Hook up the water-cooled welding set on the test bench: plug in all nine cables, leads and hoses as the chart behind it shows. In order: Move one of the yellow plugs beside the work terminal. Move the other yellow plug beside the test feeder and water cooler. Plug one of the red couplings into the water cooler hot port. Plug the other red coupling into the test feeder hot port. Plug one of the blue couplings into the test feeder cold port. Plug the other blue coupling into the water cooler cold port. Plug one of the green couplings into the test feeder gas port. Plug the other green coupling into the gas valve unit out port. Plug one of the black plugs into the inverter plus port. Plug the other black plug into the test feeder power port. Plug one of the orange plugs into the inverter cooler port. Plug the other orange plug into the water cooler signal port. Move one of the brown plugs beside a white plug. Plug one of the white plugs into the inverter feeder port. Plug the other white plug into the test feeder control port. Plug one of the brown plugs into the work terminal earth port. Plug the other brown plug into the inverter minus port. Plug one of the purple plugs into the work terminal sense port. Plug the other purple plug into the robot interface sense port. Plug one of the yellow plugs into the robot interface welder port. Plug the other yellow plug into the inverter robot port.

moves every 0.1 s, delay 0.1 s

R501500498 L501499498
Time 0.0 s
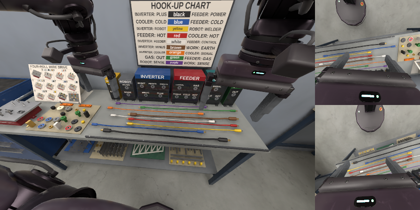C541 R541547298500600500406500533110e577485230 L448555332500600500406500533110e407490268

R501498498 L501497498
R501493498e499493501 L501493499e501493502
R500486499e500486502 L500486499e500486502
R500481499e500481502 L500480498e501481502
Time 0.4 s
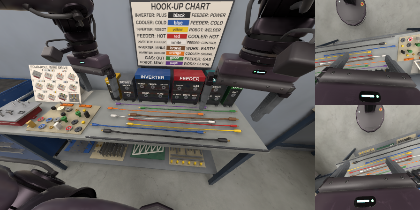C541 R541547298500600500406500533110e577485230 L448554332500600500406500533110e407491268

R501476498e497479501 L500476498e503478501
R501473498e495478500 L501473498e505477500
R501476498e497479500 L501476498e504478501
R501480498e499480501 L501479499e502479502
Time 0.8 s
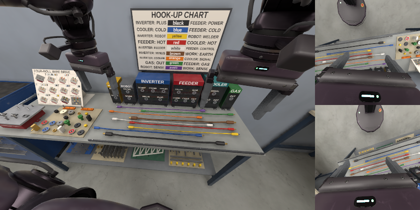C541 R541545298500600500406500533110e576485230 L448553332500600500406500533110e408491267

R501481499e500480502 L501480499e501480502
R500480499e500480502 L501480498e501480502
R500480498e500480502 L500480498e500480502
R500481498e501480502 L500480498e500480502
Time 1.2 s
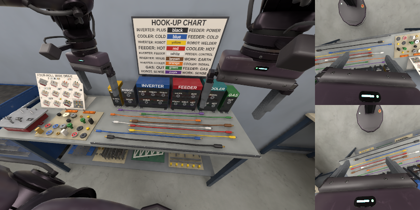C541 R541545298500600500406500533110e575485229 L448553332500600500406500533110e408491267

R501480498e500480502 L501479498e501479502
R501478498e499480501 L501478498e502479502
R501479498e499480501 L501479499e502479502
R501480498e500480501 L501480499e501480502
